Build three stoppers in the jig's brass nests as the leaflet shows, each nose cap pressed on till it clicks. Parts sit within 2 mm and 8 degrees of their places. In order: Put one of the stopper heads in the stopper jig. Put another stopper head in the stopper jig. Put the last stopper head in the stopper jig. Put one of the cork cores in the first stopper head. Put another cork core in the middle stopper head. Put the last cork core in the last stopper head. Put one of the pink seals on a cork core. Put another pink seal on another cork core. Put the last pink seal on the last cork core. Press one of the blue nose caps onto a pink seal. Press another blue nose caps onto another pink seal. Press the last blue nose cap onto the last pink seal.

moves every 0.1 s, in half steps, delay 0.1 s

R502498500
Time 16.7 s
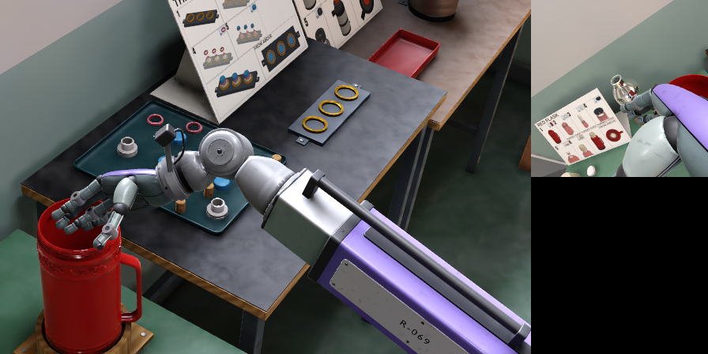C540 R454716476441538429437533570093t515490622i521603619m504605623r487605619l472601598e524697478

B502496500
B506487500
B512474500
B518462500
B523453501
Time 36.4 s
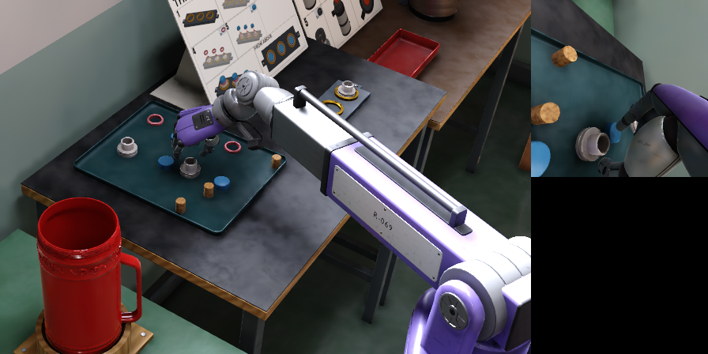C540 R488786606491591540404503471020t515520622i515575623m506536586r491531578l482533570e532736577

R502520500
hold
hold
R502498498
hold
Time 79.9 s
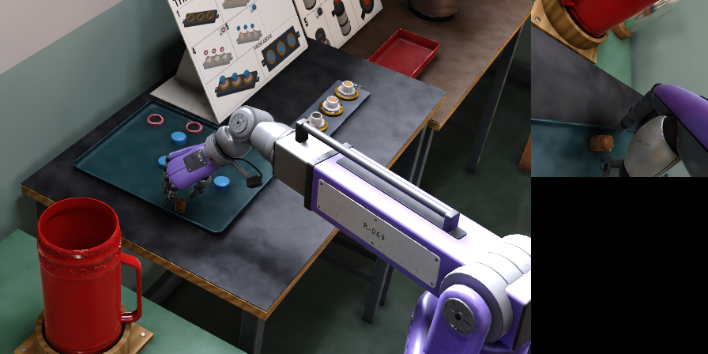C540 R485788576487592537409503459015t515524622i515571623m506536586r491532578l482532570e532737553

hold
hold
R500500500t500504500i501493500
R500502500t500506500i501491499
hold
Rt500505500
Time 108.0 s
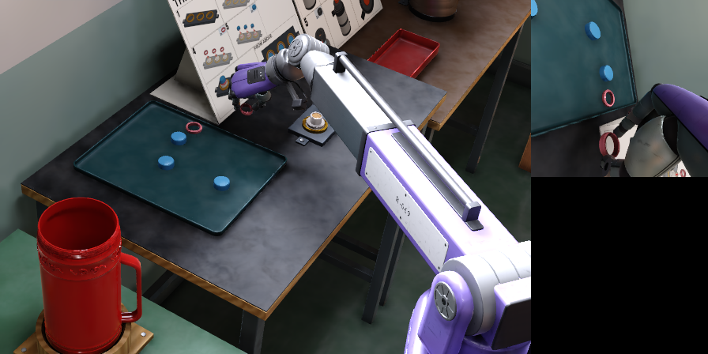C540 R520779646500589546400503494010t515524622i515564622m507535584r491531576l482531568e558730605

R604498555500512500500
R601498558500512500500
R601500558500510500500l500500501
R600498556500510498500
R600500554500510498500
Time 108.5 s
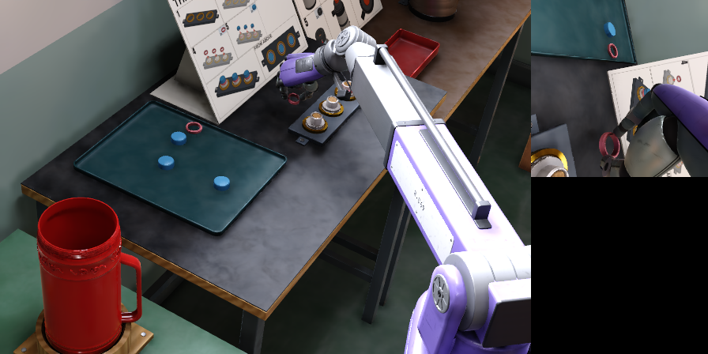C540 R549779662504589545400503504010t515524622i515564622m507536585r491531577l482532569e579730617

R590504544502510498500
R578512534502510500500
R550516519m500500501
R526518509
R508510500
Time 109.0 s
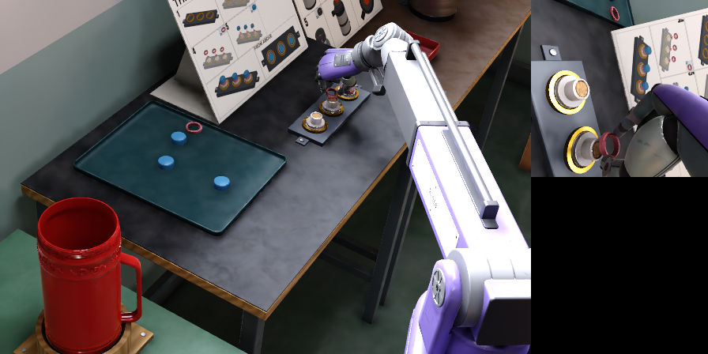C540 R565781670507589545401503510010t515524622i515564622m507536585r491531577l482532569e592733622

R502504498
hold
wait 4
R498498498
hold
R497498496
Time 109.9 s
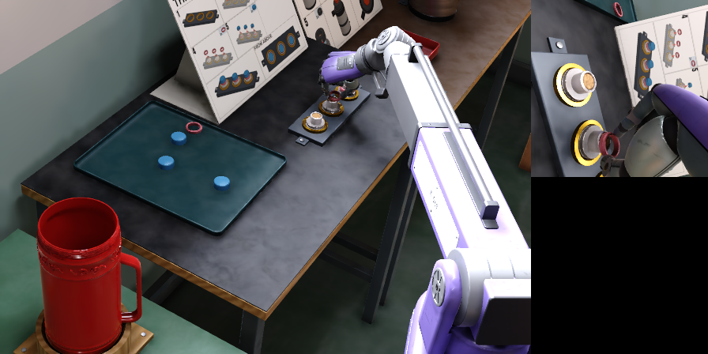C540 R566783670507589545401503510010t515524622i515564622m507536586r491531577l482532569e592734622

hold
hold
hold
R498500500498500500500
R496500501496500503500
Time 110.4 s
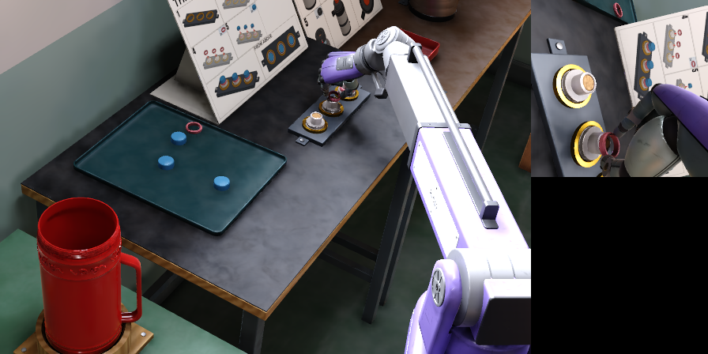C540 R565783669507589545401503510010t515524622i515564622m507536586r491531577l482532569e592734622

R496500499
R498500498
hold
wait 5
R499498496
hold
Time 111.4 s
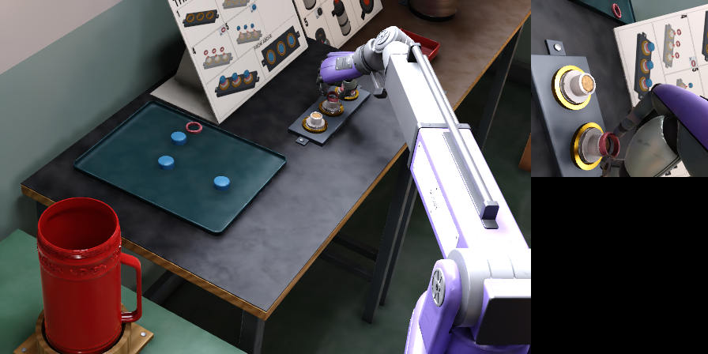C540 R565783670506590544401502510010t515524622i515564622m507536586r491531577l482532569e592734623

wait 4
Rt500501500
Rt499500500i500501500
Rt500499500
Rt500499500i500501500
Rt501498500i500501500
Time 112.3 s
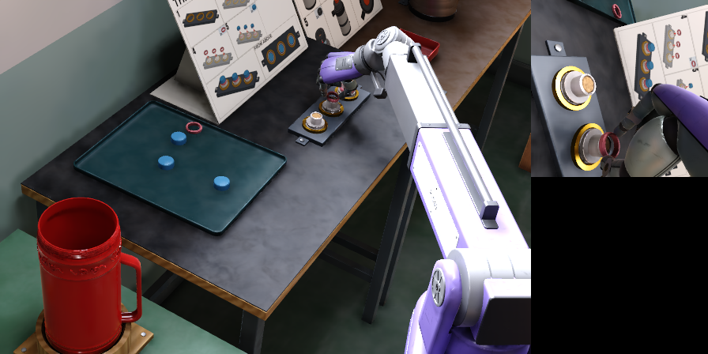C540 R565783669506590544401502510012t514523622i515565623m507536586r491531577l482532569e592734623

Ri500501500
Rt500495500i499505501
Rt500493500i500510501r500500501
Rt500495500m500500501l500500501
Rt500498500i500506500
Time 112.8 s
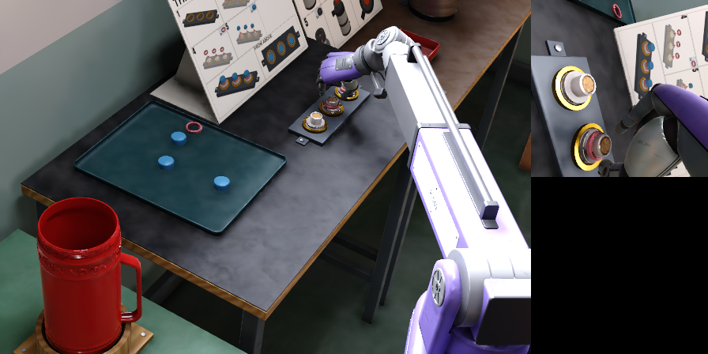C540 R565783669506590544401502510023t515517622i515575623m507536586r491531578l481532569e592734623

Rt500501500l501501501
Rt500502500
hold
Rl500500501
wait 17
R500496498
R495486497
R486478492
R463476477500502500500
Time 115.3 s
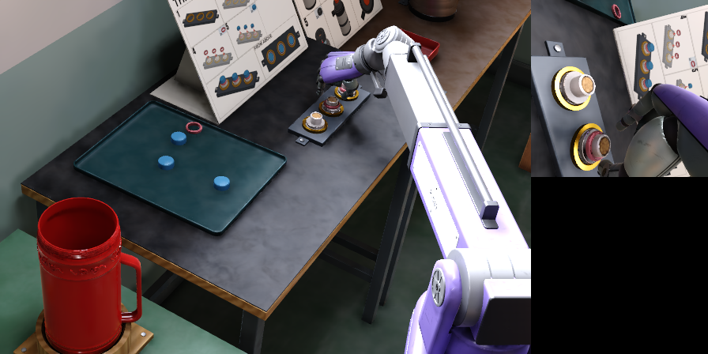C540 R564782669506590544401502510022t515519622i515576623m507536587r491531578l481532570e591733622

R441482460
R422488442500502498500
R413494429500502498500
R410498422500502500500
R410498422500502500500
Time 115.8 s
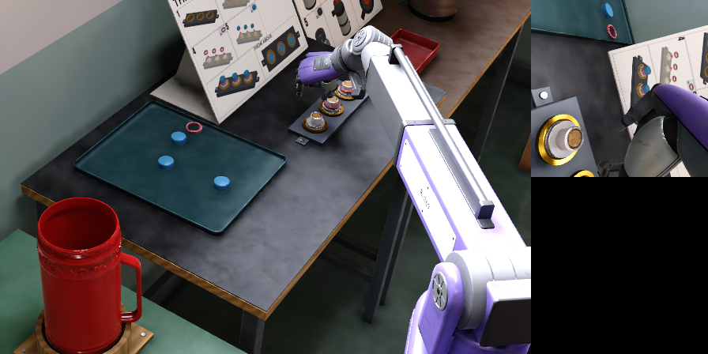C540 R545779655508590544401503512022t515519622i515576623m507536587r491531578l481532570e575730609

R406498424500502500500
R403498431500502500500
R397500440500502500500
R393500451500502500500
R388498469500502500500
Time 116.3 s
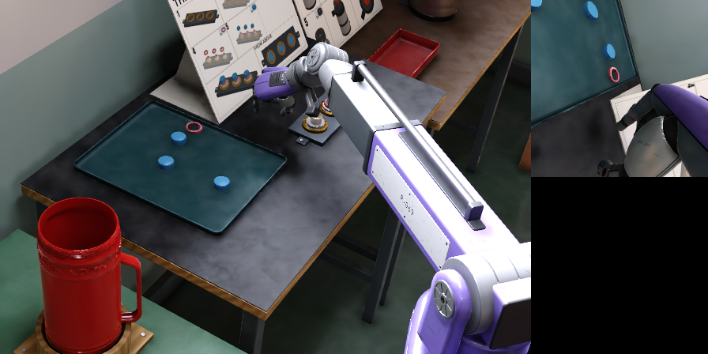C540 R523779640509590543401503514022t515519622i515576623m507536587r491531578l481532570e553730593

R385500486500502502500
R385506506500502502500
R390514519
R405524526500502500500
R428532526
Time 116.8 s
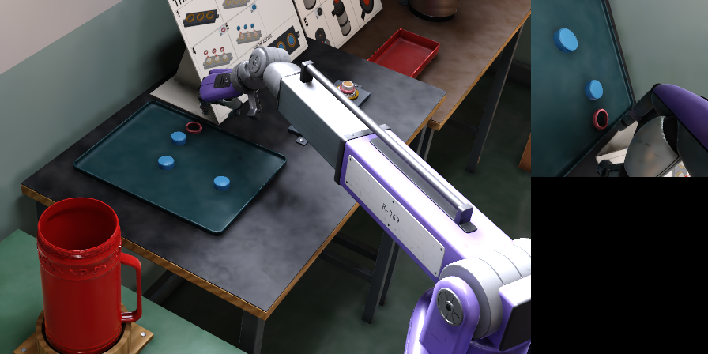C540 R495781640510590543401503516022t515519622i515576623m507536587r491531578l481532570e528733596

R459532518
R483528509500500502500
R496514503
R500504500
hold
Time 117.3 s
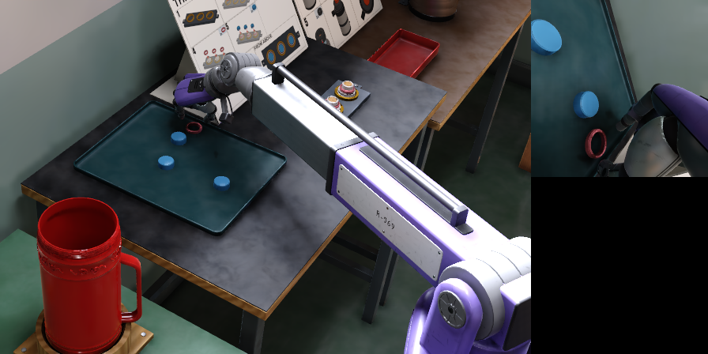C540 R487788643510590543402503517022t515519622i515576623m507536587r491531578l481532570e523738599

hold
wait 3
R504498499
hold
hold
hold
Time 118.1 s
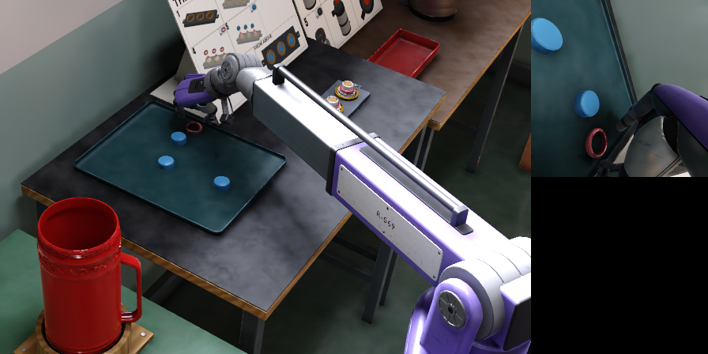C540 R487788643510590543401503517022t515519622i515576623m507536587r491531578l481532570e524738599

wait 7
R502510498
R502522498
R500526498
R500518498
R500508498
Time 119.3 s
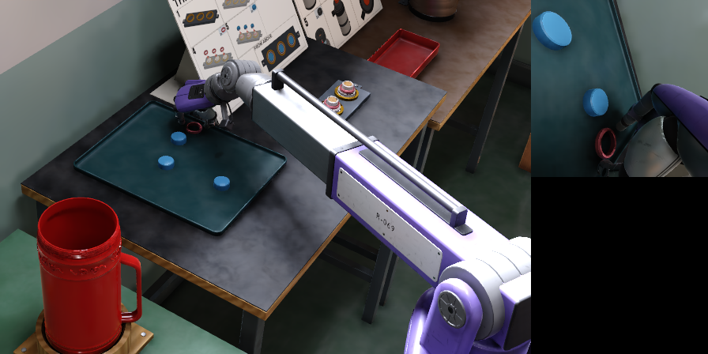C540 R487793643510590543401503517022t515519622i515576623m507536587r491531578l481532570e523742599

hold
hold
R502498500
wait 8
R502500498t500501500i500496500
Rt500505500i500493500
hold
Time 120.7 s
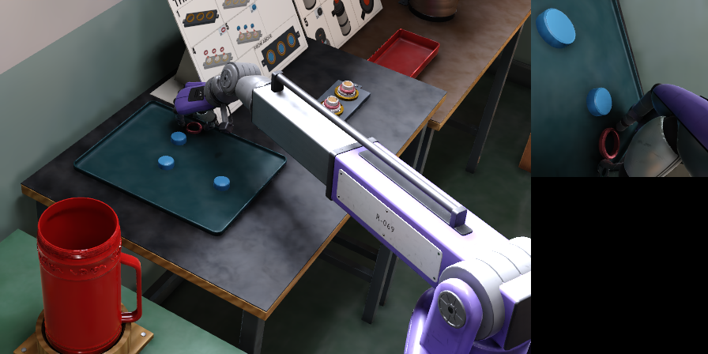C540 R488793643510590543401503517019t515520622i515572623m507536587r491531578l481532570e524743599

Rt500505500
Rt500505500
Rt500503499i500494499m500500499r500500499l501500499
Rm500499497r500499497l501500498
Rt500502499i501493499r500499496l501500497
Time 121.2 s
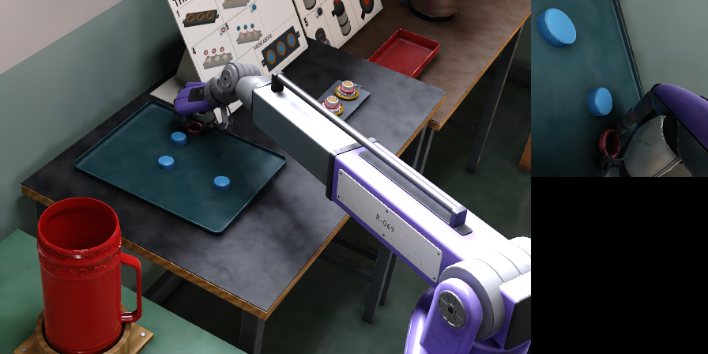C540 R488793643510590543401503517012t515524622i515566623m507535585r491531577l482532569e524743599

R502490500t500504499i500496500m500499496r500499496
R504478497l501500498
R514458489r500500498
R531444480
R561444468500502500500
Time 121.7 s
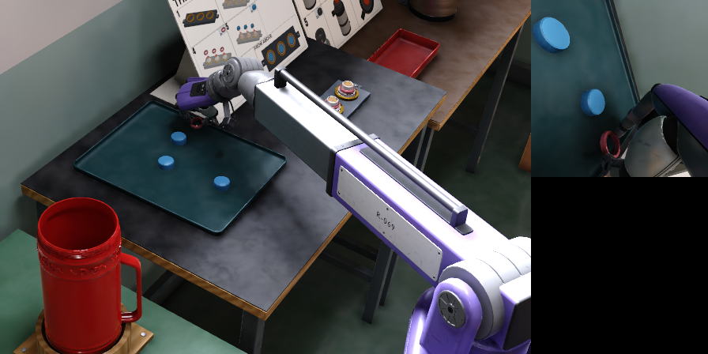C540 R491785641510590543401503517009t515526622i515564623m507535582r492531574l482532566e526737597

R588452463t501501500i500498500l501500501
R608464469m500500501
R615478484i500499500r500500501l500500502
R619488505t500501500m500500502
R618496522m500501502r500500501
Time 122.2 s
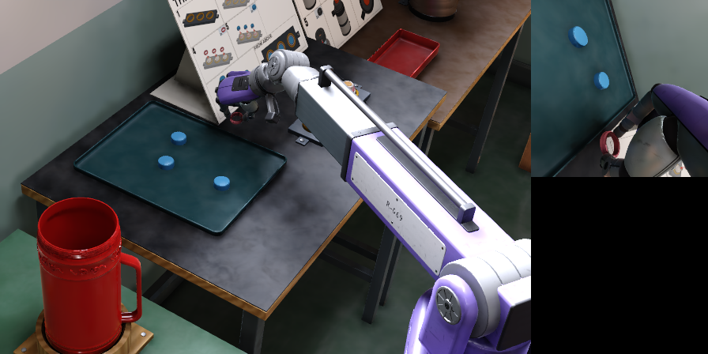C540 R516779636510590543402503518009t515525622i515564622m507535583r492531575l482532567e549730590

R615498539l501500502
R611500548t500501500r500500501
R610500554500502498500
R604500553m500500501l500501501
R594504545
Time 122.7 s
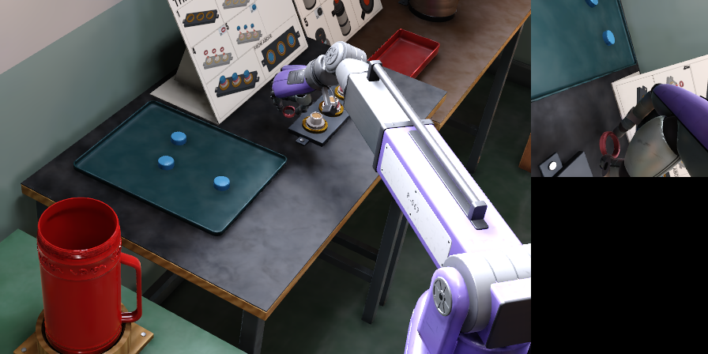C540 R543779648510590543402503518010t515524622i515564622m507536584r492531577l482531569e572730600

R577510532
R552518516
R528518507
R511512502
R504504499
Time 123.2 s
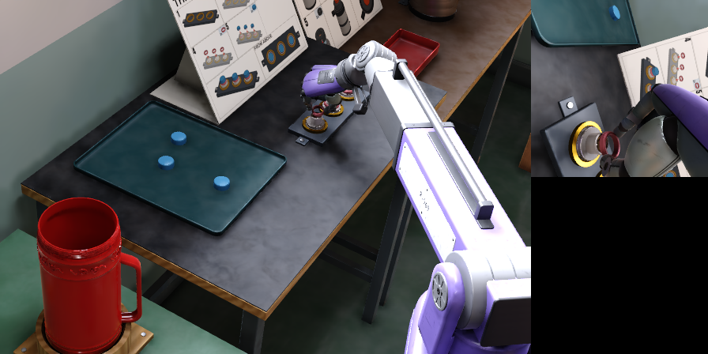C540 R555782653511590543402503518010t515524622i515564622m507535585r492531577l482532569e582733605

hold
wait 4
R498500498
hold
hold
hold
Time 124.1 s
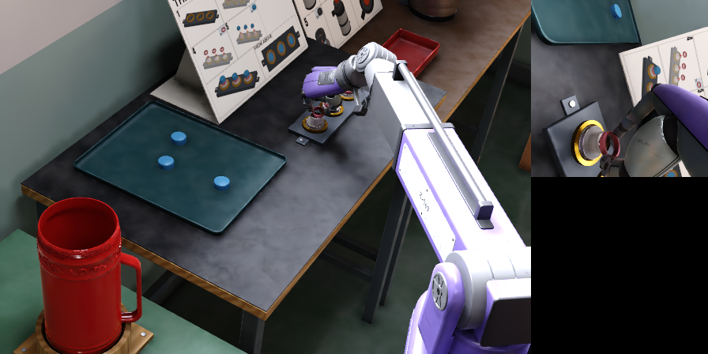C540 R555783653511590543402503518010t515524622i515564622m507535585r492531577l482532569e582733605

R498498498498500502500
R496498499496500503500
R496500499496500503500
hold
hold
hold
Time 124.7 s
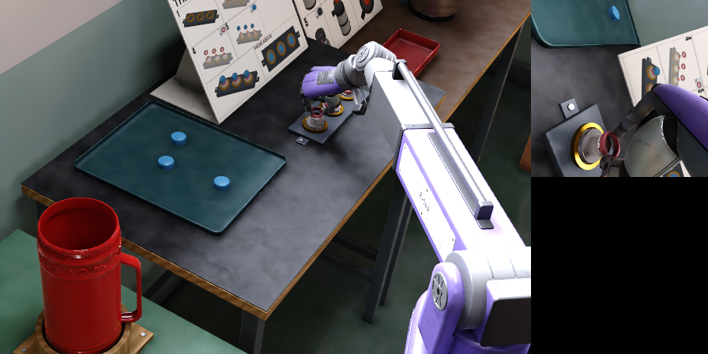C540 R555783653510591541402502518010t515524622i515564622m507535585r492531577l482532569e582734606

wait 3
Rt500501500
Rt500501500i500501500
Rt500499500
Ri500501500
Rt500498500i500501500
Rt500498500i500501500
Rt500495500i499505501
Rt500493500i500510501m500500501r500500501l500500501
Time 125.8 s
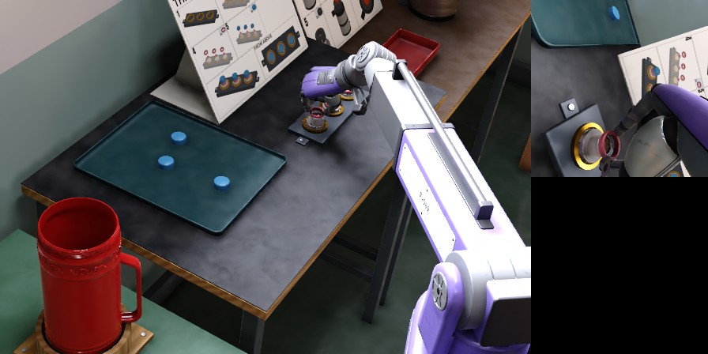C540 R555783653510591541402502518015t515521622i515567623m507535585r492531577l482532569e582734606

Rt500495500i500509500m500501501
Rt500498500
Rt500501500
Rt500502500l501501501
Rm500500501
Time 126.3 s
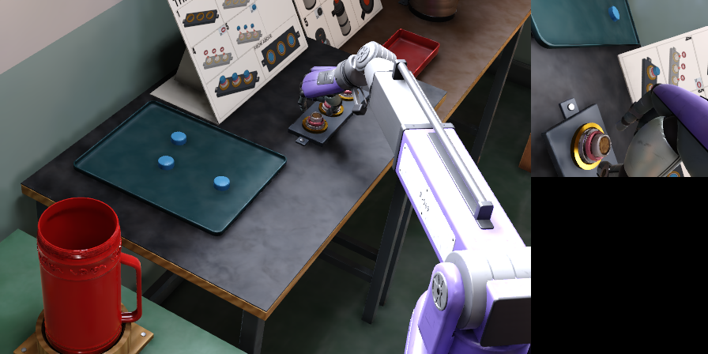C540 R555783653510591541402502518022t515519622i515576623m507536587r492531578l482533570e582734606

hold
Rl500500501
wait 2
R497488494i500501500
R489480488
R474478468500494500500
R455482448500488500500
R437488429498484500500
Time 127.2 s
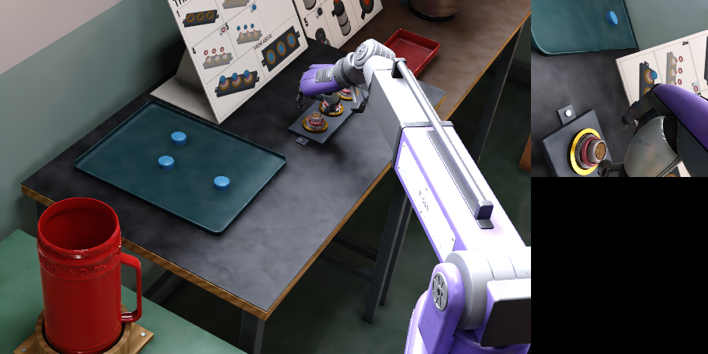C540 R551780649509591541401502516023t515519622i515576623m507536587r492531578l482532571e579731601

R427494418498484498500
R422498415498482498500
R422498413498480500500
R424500413498480500500
R424500413498482500500
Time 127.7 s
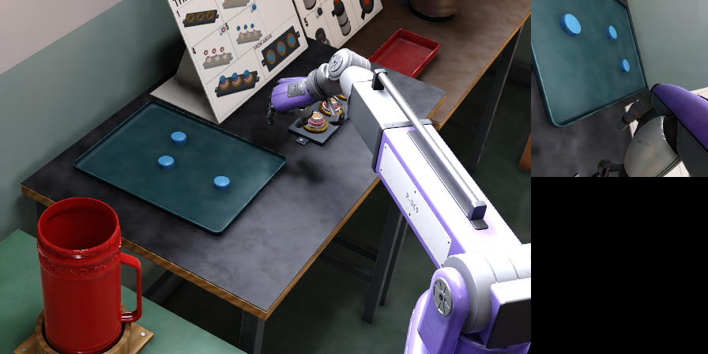C540 R533779628503591541400503501023t515519622i515576623m507536587r492531578l482532571e565730585

R424500415498482500500
R424500415498480500500
R424504415498480500500
R427510418498482500500
R438522431498484500500
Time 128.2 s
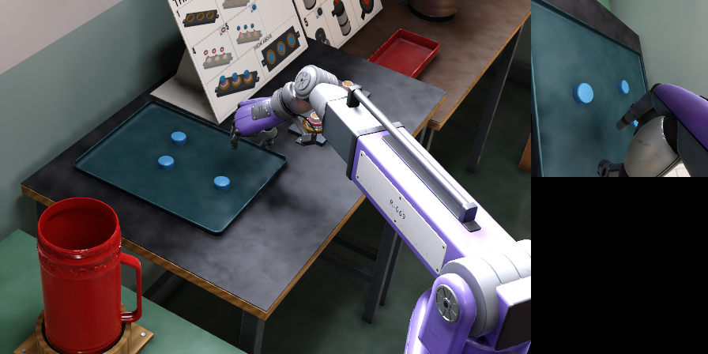C540 R513780607497591540401504485023t515519622i515576623m507536587r492531578l482532571e552730571

R453534446496486501500
R472536469498490500500
R487528486498494500500
R497514494
R502506498
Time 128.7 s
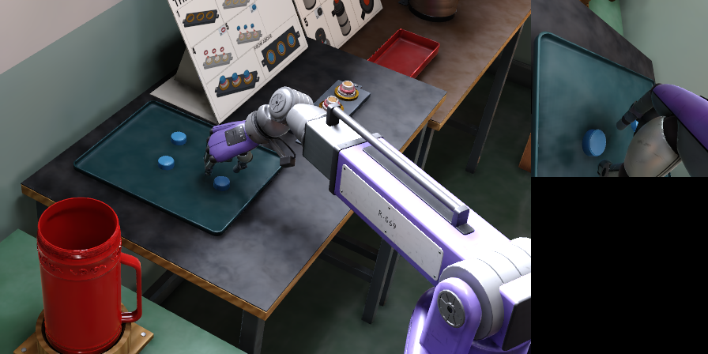C540 R504787597494592539403504476023t515519622i515576623m507536587r492531578l482532571e546736567

hold
hold
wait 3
R500498502
hold
hold
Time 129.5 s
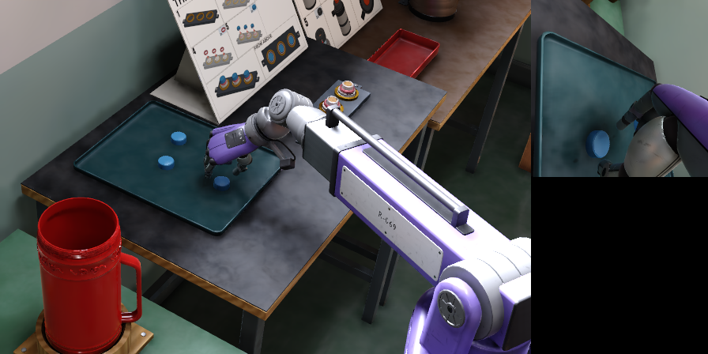C540 R505788597494592538403503476023t515519622i515576623m507536587r492531578l482532571e547736567

hold
R502512498
R502524498
R502528500
R502520500
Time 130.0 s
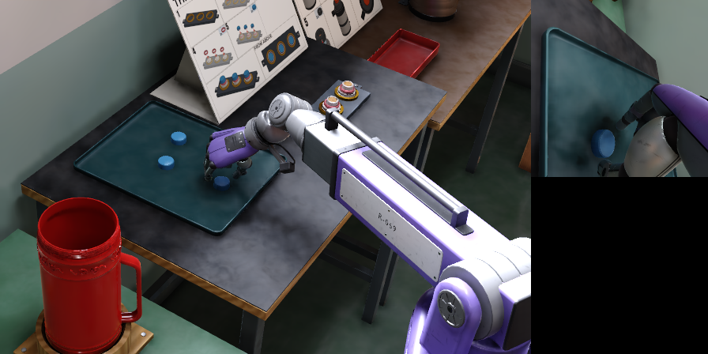C540 R505791597494592538403504476023t515519622i515576623m507536587r492531578l482532571e547739567

hold
R500502498
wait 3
R500500500t500504500i500497500
Rt500507500i500494500
Rt500510500i500491500
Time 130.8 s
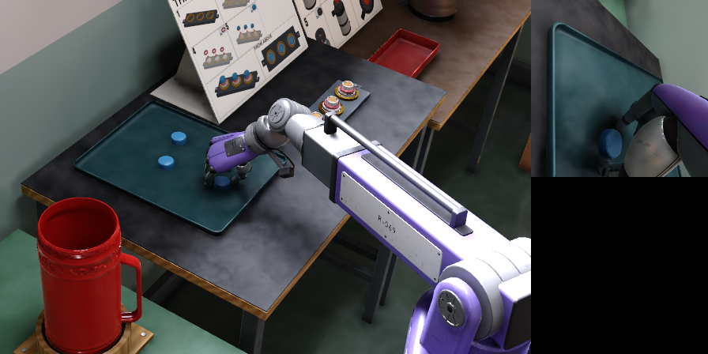C540 R505793597494592538403504476020t515520622i515575623m507536587r492531578l482532571e547741567

Rt500502499i500499500
Rt500506498i500495499m500499498r500500498l501500498
Rt501510497i501491499m500498496r500499496l501499496
R502490500t501512497i501489498l502499496
R502480502m500498496r500499496l502499496
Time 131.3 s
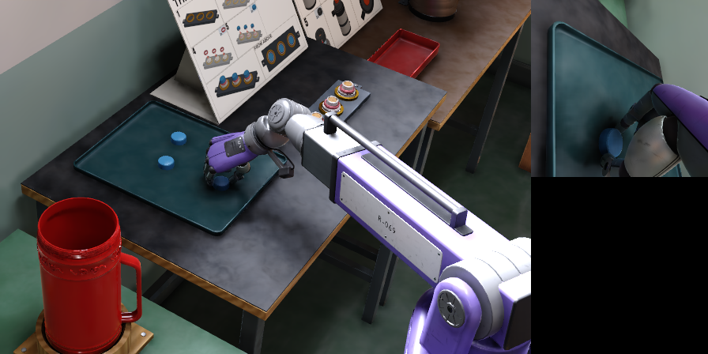C540 R505793597494592538403503476011t515527621i515570623m507535584r492530575l482531567e547740567

R508460509500502500500t501511497i502489498m500498496r500499496l502500496
R516446521500506500500m500498496r500499496l501499496
R537440544500510500500m500499496r500499496l501499496
R554448567500512500500m500499496r500499496l500499496
R565464583500512500500m500499496r500499496
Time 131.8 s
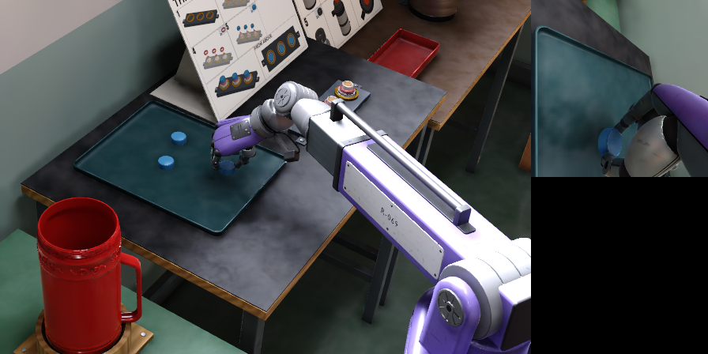C540 R510782604496592539402503480009t515527622i516570623m507533579r492529571l484530562e552731573

R568480587500512500500i500489498m500499496r500499496l500500498
R572488588502514500500m500499496r500499496l501501498
R572494588502514500500
R572498588502514500500m500500497r500500497l500501498
R570500590500512500500
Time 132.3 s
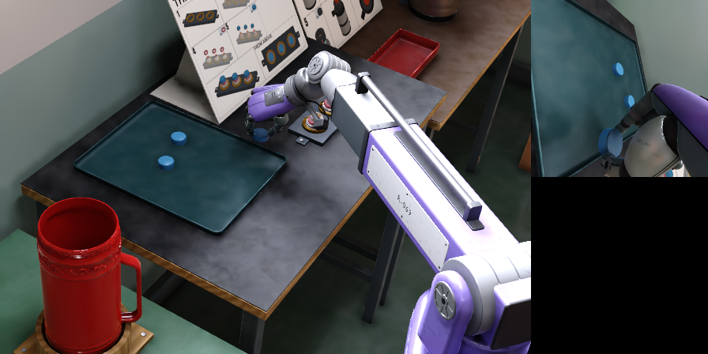C540 R529778628500592539400503492009t515527622i515570622m507532573r492528566l484531557e564729590

R570500588502512500500
R570498588502514500500m500501498r500501498
R570498586502514500500
R570498588500514498500
R570498588500514498500
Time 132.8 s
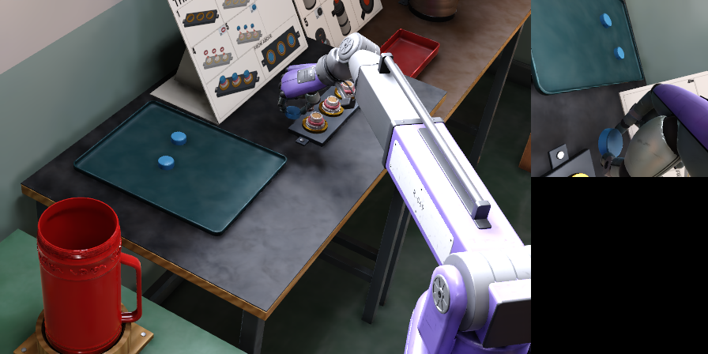C540 R545778648503592539400503502009t515527622i515570622m507533571r492528564l483531556e578729609

R570498588502514500500
R572498588502512500500
R572498588502512500500
R570498588502512500500
R567500585502514500500
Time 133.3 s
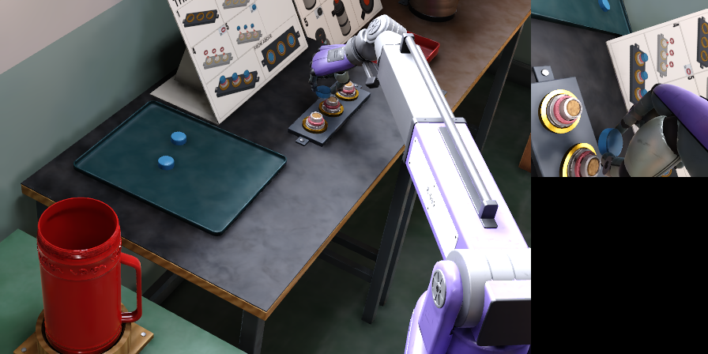C540 R563778671508592538401503513009t515527622i515570622m507533570r492529564l483531556e591729628

R561504576502512500500
R551510562502510498500
R532516539
R516518519500504500500
R505510505
